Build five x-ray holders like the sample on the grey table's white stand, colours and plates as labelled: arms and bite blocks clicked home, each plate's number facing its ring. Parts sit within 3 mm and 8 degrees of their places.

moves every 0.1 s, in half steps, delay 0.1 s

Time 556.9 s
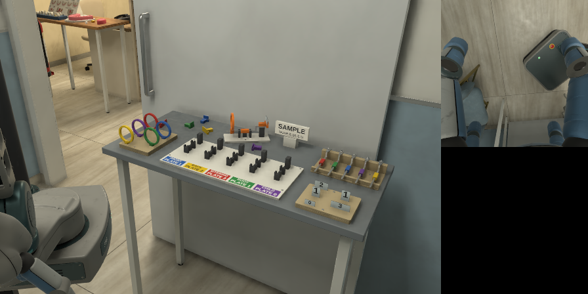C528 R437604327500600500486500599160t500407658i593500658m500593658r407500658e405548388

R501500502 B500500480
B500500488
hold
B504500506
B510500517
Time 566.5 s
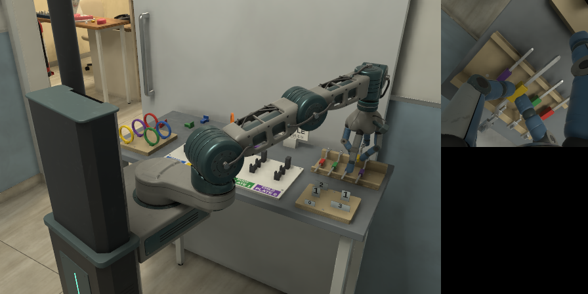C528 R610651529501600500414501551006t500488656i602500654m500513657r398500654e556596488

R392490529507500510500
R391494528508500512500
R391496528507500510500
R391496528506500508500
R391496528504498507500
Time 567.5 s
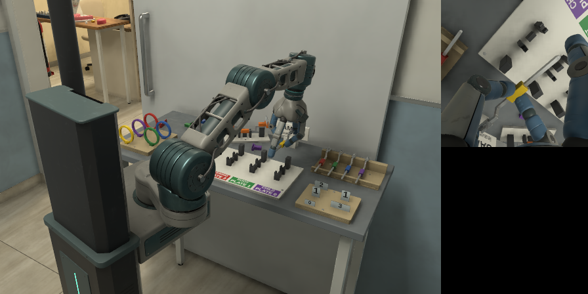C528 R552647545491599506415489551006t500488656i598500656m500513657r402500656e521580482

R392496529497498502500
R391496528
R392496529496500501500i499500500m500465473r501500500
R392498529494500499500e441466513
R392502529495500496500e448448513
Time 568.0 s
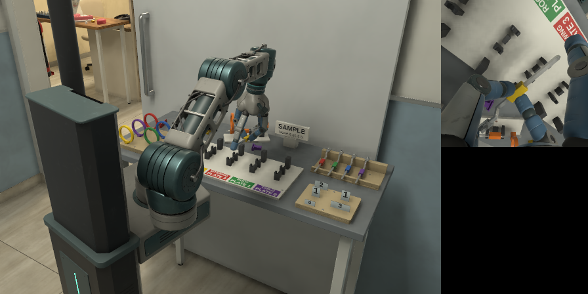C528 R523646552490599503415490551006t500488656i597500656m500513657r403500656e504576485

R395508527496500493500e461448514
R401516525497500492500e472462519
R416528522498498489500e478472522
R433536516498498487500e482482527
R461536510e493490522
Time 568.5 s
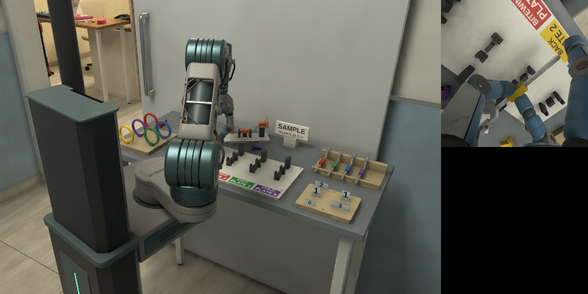C528 R498651559498600500414498551006t500488656i597500656m500513657r403500656e494565489

R483528504e501496516
R496516501e504500509
hold
R500500500
hold
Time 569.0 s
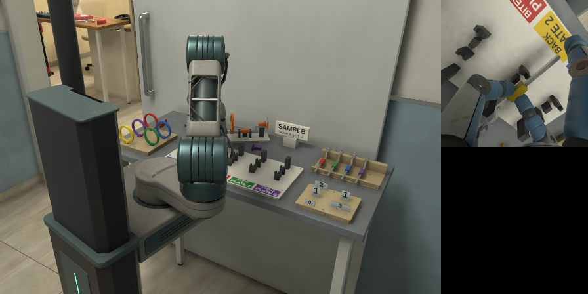C528 R494656560500600500414500551006t500488656i597500656m500513657r403500656e493564493

hold
hold
R500506500501500502500
R502512499504500502500
R503518498505500504500e508494497
R501522497505500504500e510494501
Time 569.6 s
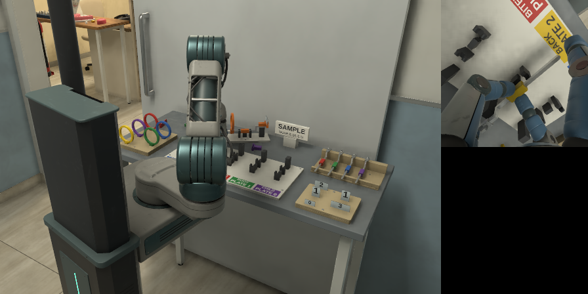C528 R494657560499600501414499551006t500488656i597500656m500513657r403500656e494564493

R502522499e508498504
R502520499501500502500t500520488m500464472e506500506
R500518500e506500508
R500522500e505502511
Rt500522486m500466475
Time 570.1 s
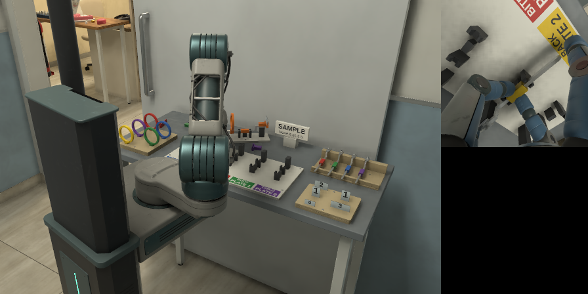C528 R494662560497600504414495551006t500488656i597500656m500513656r403500656e496563493

hold
R500512500
R500506500
R500500500e506494506
R500496500e506490506
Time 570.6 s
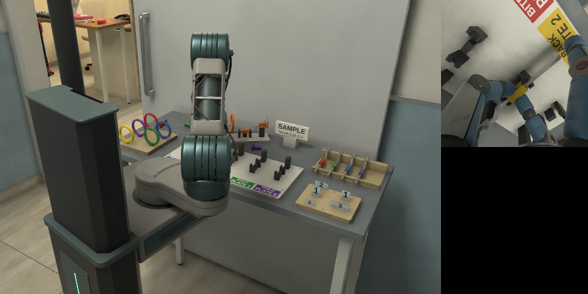C528 R494662559497600504414495551006t500488656i597500656m500513656r403500656e496562493

R501494502
hold
hold
R500498500t500517490m500473482
Rt500506497m500490495
R501500502t500499500m500501500e506494506
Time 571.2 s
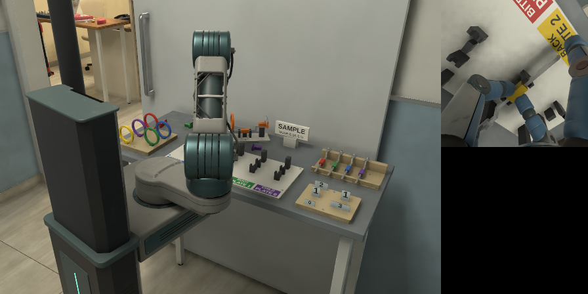C528 R494661559497600503414496551006t500488656i597500656m500513657r403500656e497561494

R501498502t500497500m500503500e509492506
R500488500t500497500m500503500e508488502
R502474499e508484494
R511456498
R524446496t500498500i513500493m500502500r487500493
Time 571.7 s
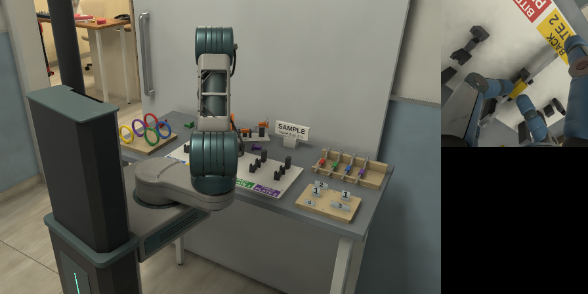C528 R495658560497600504414495551014t500484656i597500656m500517657r403500656e499558494

R544446494t500497501i515500492r485500492
R565454493497500499500i519500489r481500488
R585462491i516500488r484500488
R596470489499500498500i512500490r488500491
R604478486499500498500t500499500r492500494
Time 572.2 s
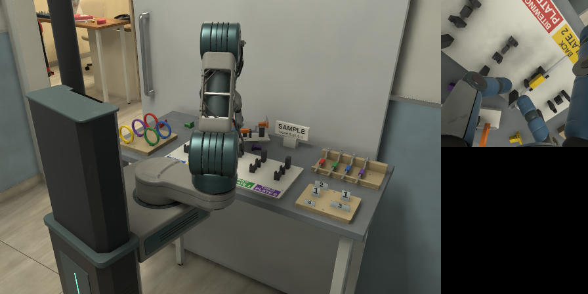C528 R509645558497600503414496551018t500481657i616500645m500519657r385500645e503555489

R606486486i504500496r496500496
R608490488499500498500
R608494488498500497500r499500499
R608496485
R606498486e541522511
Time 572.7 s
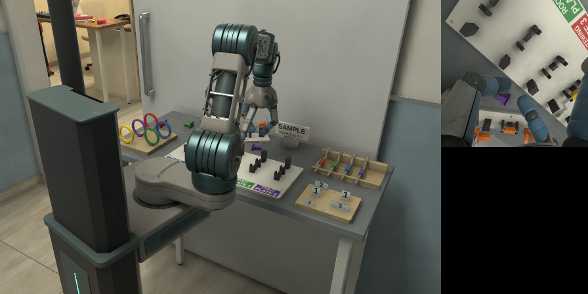C528 R537641554498600502414497551019t500480657i623500638m500519657r376500638e512556489

R608502485e545524513
R608504485498500497500e546524518
R608508488e549528520
R606514489
R599522489
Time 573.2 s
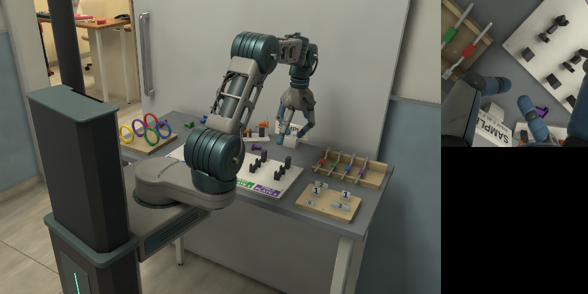C528 R566642550499600500414499550019t500480657i624500638m500519657r376500638e525563493

R588530491
R572540493499500496500
R556548494
R532546498
R514534500
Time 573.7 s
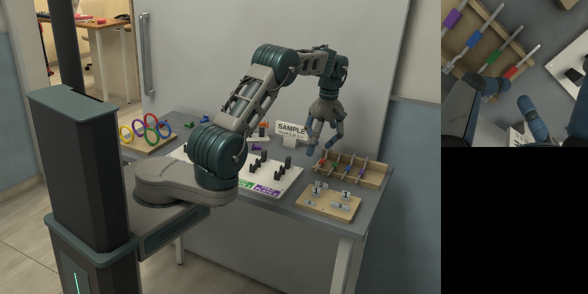C528 R588651547499600500414500550019t500480657i624500638m500519657r376500638e538572498

R503518501
hold
hold
hold
R498508501
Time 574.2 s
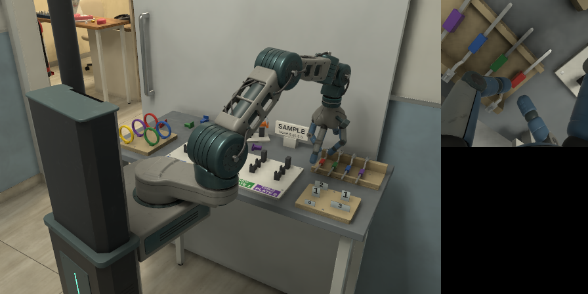C528 R590655547500600500414500550019t500480657i624500638m500519657r376500638e539573499

R498520501
R498534501
R497544499
R497538499
R500524500500502500500
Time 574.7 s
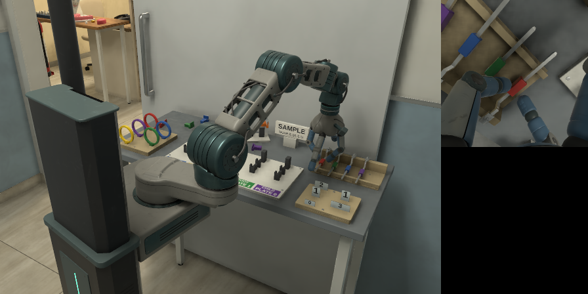C528 R590663547500600500414500550019t500480657i624500638m500519657r376500638e540575500

R500512500
hold
R500500500
hold
Rt500504500m500496500
hold
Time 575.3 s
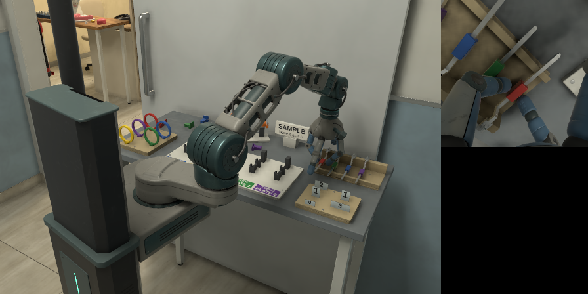C528 R590666547500600500414500551019t500481657i624500638m500519657r376500638e541577500

Rt500504500m500496500
Rt500504500m500495500
Rt500505500
Rt500501500m500499500
Rt500509495i498500502m500486492r501500501
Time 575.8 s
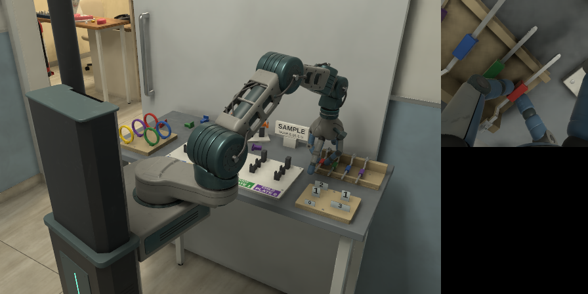C528 R590665547500600500414500551010t500486658i624500638m500514658r376500638e541576500

Rt500517488i495500504m500472481r504500504
R500498500t500523484i493500506m500464473r507500506
R500488500i493500505r507500506
R500474500i493500505r507500506
R496450501i493500505r507500505e489488491
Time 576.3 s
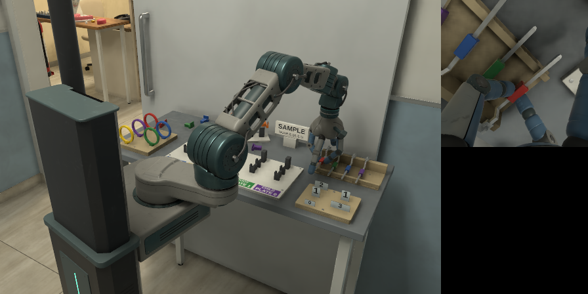C528 R590664547500600500414500551006t500488656i617500644m500513657r383500644e540576500

R490428499t500521487i493500505r507500505
R480422499i493500504r506500504
R471430500i493500504m500465473r507500504
R460446501i493500504r506500504
R451456502i496500503r506500503
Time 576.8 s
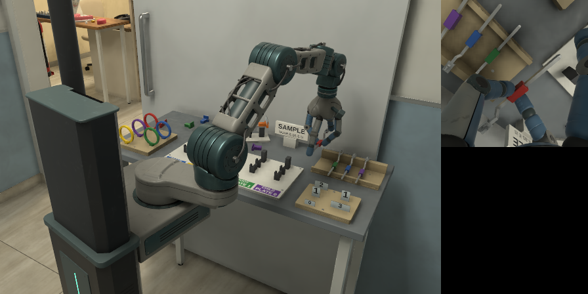C528 R585646547501600500414500551006t500488656i607500650m500513657r392500651e535570497

R438468501i496500502r505500503
R425480502i496500503
R412494501i495500503r504500502
R402506501
R397518501i496500502
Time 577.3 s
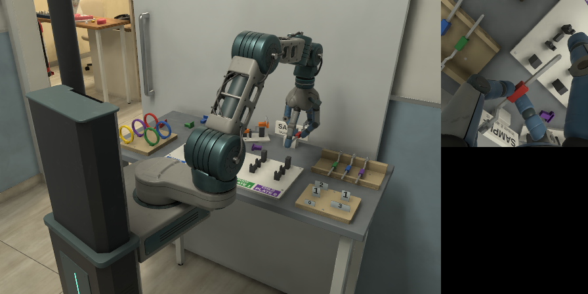C528 R565641548501600500414501551006t500488656i600500654m500513657r399500654e524562492

R396526503
R395530501r502500501e456494484
R395532501
R395532501
R396532503
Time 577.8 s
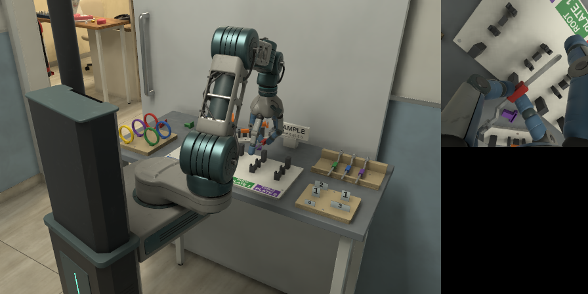C528 R537649548501600500414501551006t500488656i597500656m500513657r402500656e511558487

R402530501
R412528501
R436520502
R460512501
R480504499
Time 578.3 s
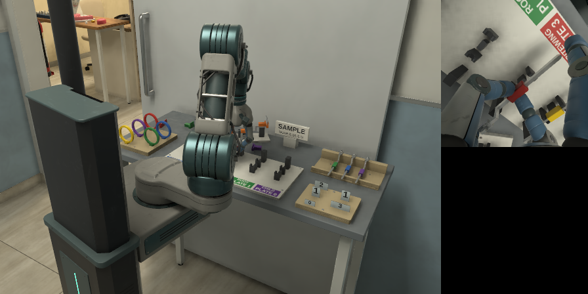C528 R515656549501600500414501551006t500488656i597500656m500513657r402500656e503556486

R494502499
hold
hold
R500504500502500503500
R502510499503500505500
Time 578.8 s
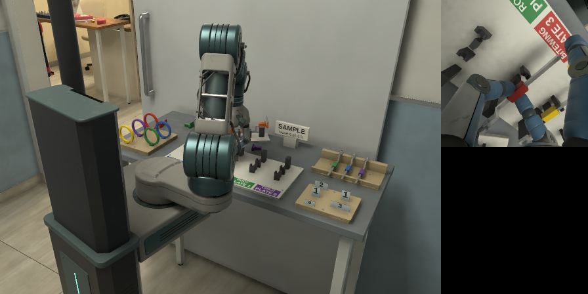C528 R513656549500600500414500551006t500488656i597500656m500513657r402500656e503556487

R504518499504500507500
R503522501507500507500t500520487m500464472
R500524500506500506500
R501524497
R500520500
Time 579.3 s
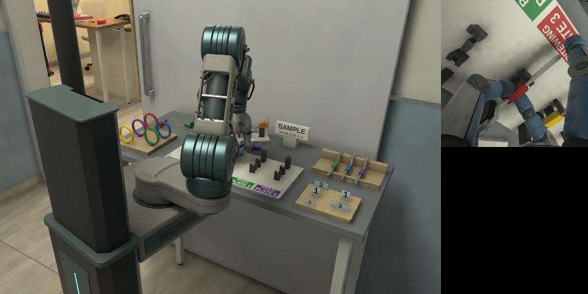C528 R513662549495600504414493551006t500488656i597500656m500513657r402500656e504557487

R500520500
hold
Rt500522487m500467475
R500512500
R500504500
R500498500
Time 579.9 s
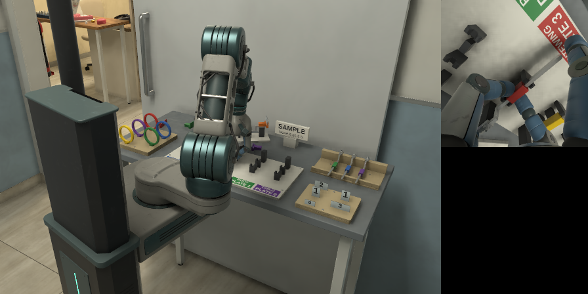C528 R513662549495600505414493551006t500487655i597500656m500512656r402500656e504557487

R500494500
R500494500
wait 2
Rt500512494m500481489
R500498500t500500499m500500499
Rt500498500m500502500
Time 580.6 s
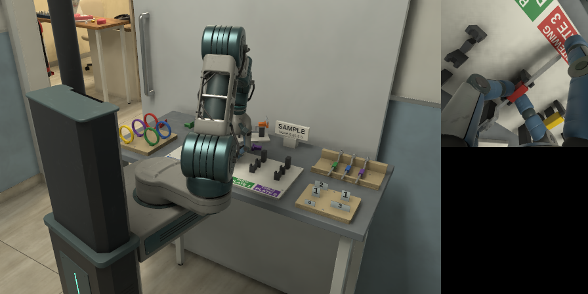C528 R513662549495600505414493551007t500487656i597500656m500513657r402500656e504557487

Rt500497500m500503500
R500488500
R503474501
R507454500i502500499m500502500r498500499
R516440499t500499500i514500492m500502500r486500492e498492475
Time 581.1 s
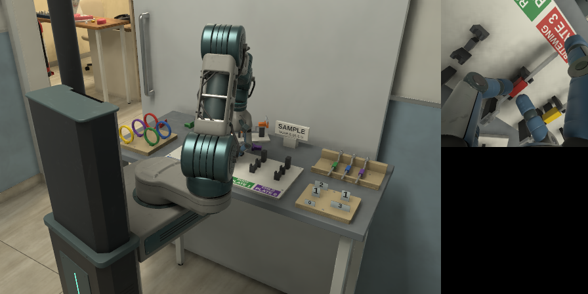C528 R514656549495600505414493551014t500484656i597500656m500517657r402500656e504555484

R532444498t500498501i518500490m500502500r482500489e503496479
R547454495497500499500t500498501i518500489m500502500r482500488
R564468495t500498501i514500490r487500491
R579480495499500498500i509500493r490500492
R594490492499500498500i506500494
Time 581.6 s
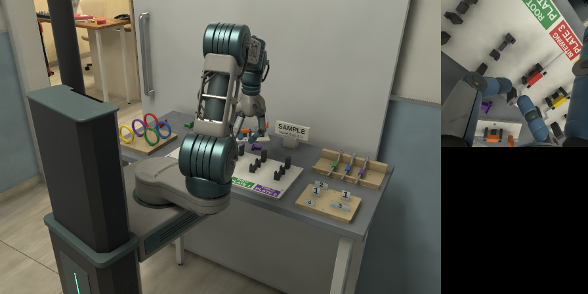C528 R526645548495600504414494551018t500482657i618500643m500519657r381500643e506555481

R603500491498500497500i504500496
R606508494r498500498
R604514493498500497500
R604518493i501500499
R604520493e551532521
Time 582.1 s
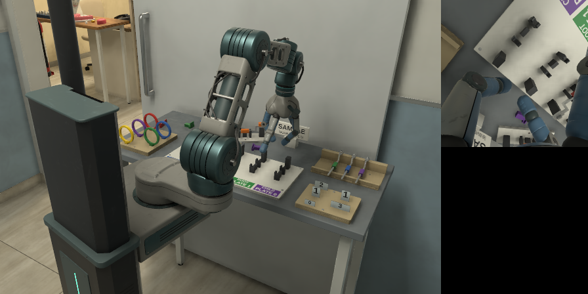C528 R554646545497600502414496551019t500481657i623500639m500519657r377500639e517558486

R605520492499500496500e549534520
R605520492e552534520
R604522493499500496500e557538524
R604524493498500497500
R596520493
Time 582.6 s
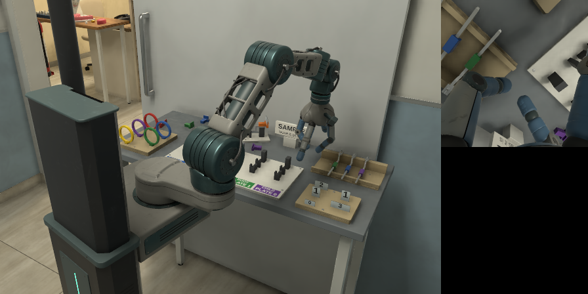C528 R582652543498600501414498551019t500481657i624500638m500519657r376500638e532568492

R586518495499500496500
R563514496
R538508499
R517502500
hold
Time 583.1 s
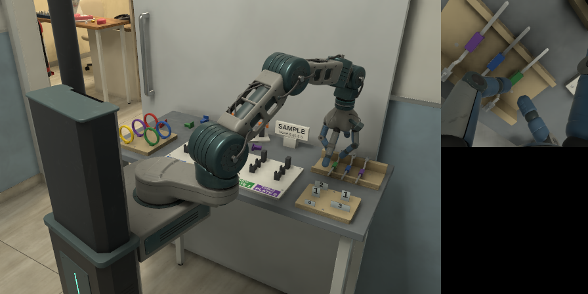C528 R599655542499600500414499550019t500481657i624500638m500519657r376500638e544576497

R501500502
hold
R500502500
R500508500
R500518500
R500532500
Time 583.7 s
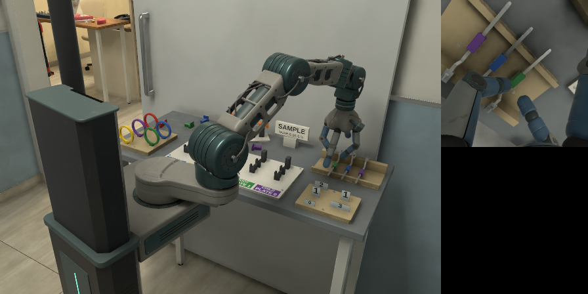C528 R599656542500600500414500551019t500481657i624500638m500519657r376500638e544577497

R499542498
R499538498
R500526500
R500512500
hold
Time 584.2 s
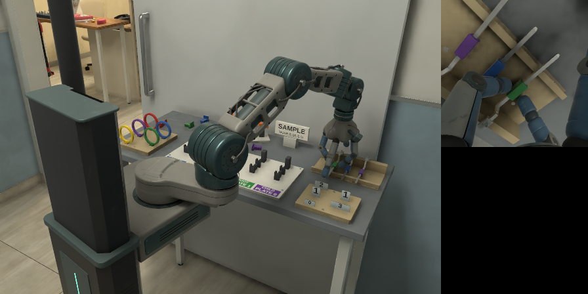C528 R599665542500600500414500551019t500481657i624500638m500519657r376500638e546579498

R500500500
hold
Rt500504500m500496500
hold
Rt500505500
Rt500505500m500496500
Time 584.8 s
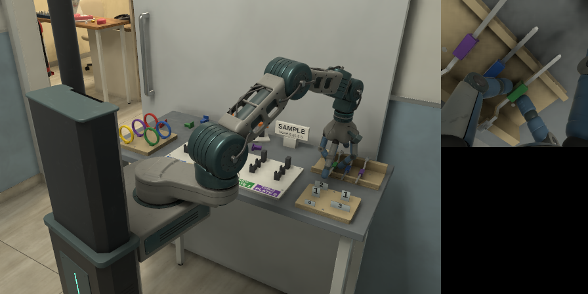C528 R599665542500600500414500551014t500484657i624500638m500517657r376500638e546580498

Rt500503500m500496500
Rt500504498m500494497
Rt500513492i497500502m500480488r503500502
Rt500521486i494500505m500468477r506500505
R500498500t500523484i493500506m500466474r507500506
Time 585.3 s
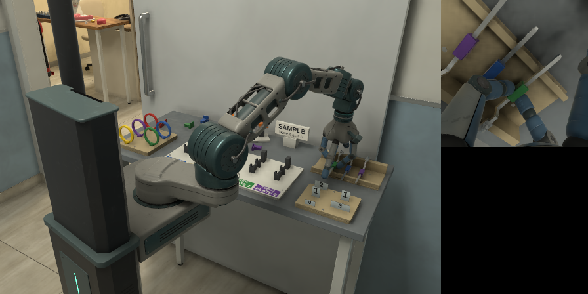C528 R599666542500600500414500551007t500488657i622500640m500514657r378500640e546580498

R500488500i493500505m500465474r507500505
R497474499t500522486i493500505r507500505
R486458500i493500505r507500505
R470448498i493500505r507500505e476476485
R446448495i493500505r507500505
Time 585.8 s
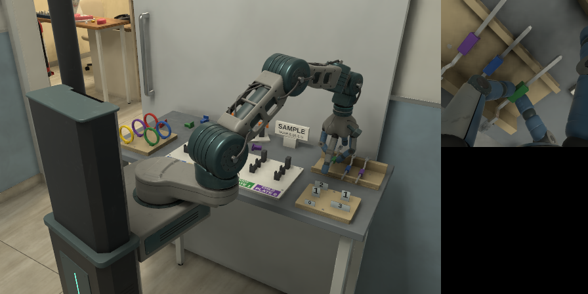C528 R597659542500600500414500551006t500488656i612500647m500514657r388500648e544577497

R425454495i493500504r507500504
R406464496i493500504r507500504
R396472495i493500504r507500504
R391480491i493500504r507500503
R388486491
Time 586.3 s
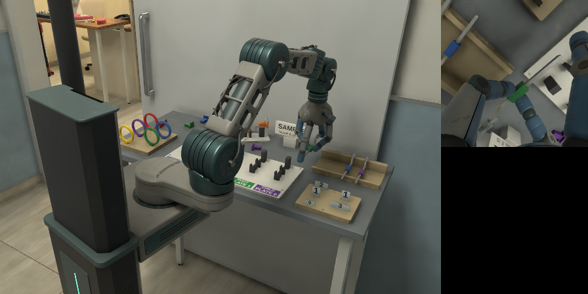C528 R575649540501600500414500551006t500488656i602500654m500514657r398500654e529565490

R389490493
R389494493
R389502493
R393510495
R410524495e462498487
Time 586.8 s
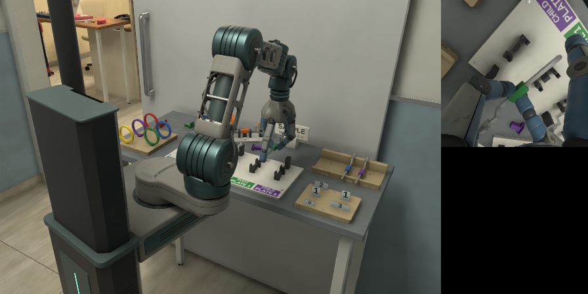C528 R545648538501600501414500551006t500488656i598500656m500514657r402500655e512556481

R433534497e475502495
R459534496e489506505
R483530500e500502507
R494518499e502504506
R500506500
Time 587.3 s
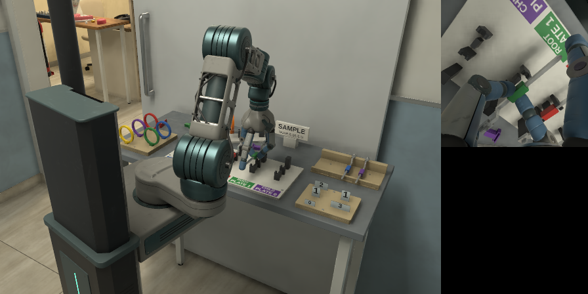C528 R532656538500600500414500551006t500488656i598500656m500514657r402500655e506556479

hold
hold
R502506499501500502500
R502512499502500503500
R502518499503500505500
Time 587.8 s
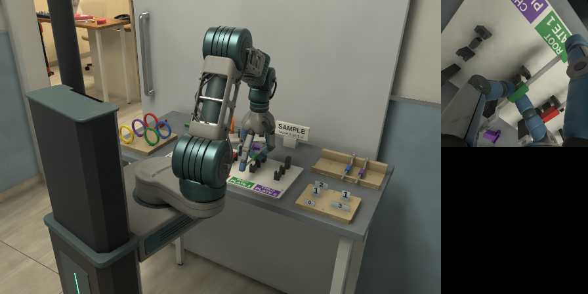C528 R532657537499600501414499551006t500488656i598500656m500514657r402500655e507556480

R502524499506500506500
R502524499t500521487m500465473r500500501
R502522499
R500518500
R500520500
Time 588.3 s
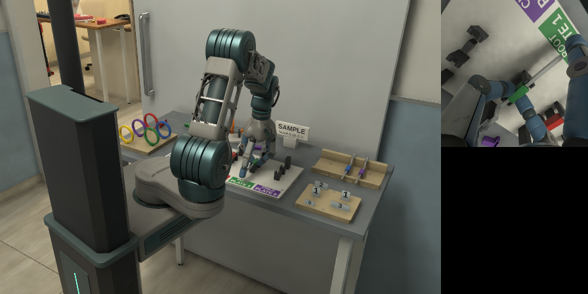C528 R533662537496600504414495550006t500488656i598500656m500513656r402500656e509558481

hold
R500516500t500522485m500466475
R500510500
R500504500
R500498500
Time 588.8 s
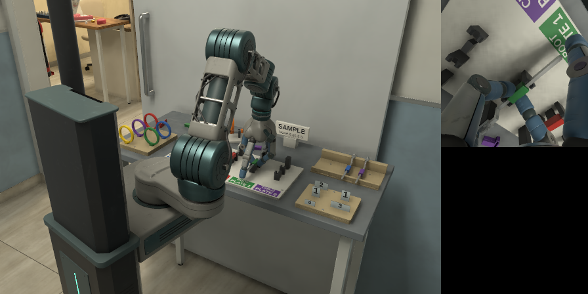C528 R533662537497600504414495550006t500489655i598500656m500513656r402500656e509558481

R500492500
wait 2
Rt500517490m500473482
R500496500t500506497m500490495
R500498500t500499500m500501500
R500496500t500497500m500503500
R500486500
